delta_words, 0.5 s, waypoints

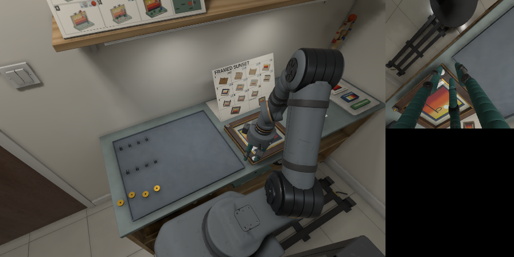R 268 743 451, 0 100 1, -88 0 -47, 40. Base. Head -26 50. Camera 824, 0 77 64, 100 0 0

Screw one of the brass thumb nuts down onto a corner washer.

R left 189 up 3 near 56 ccw 14 E500500
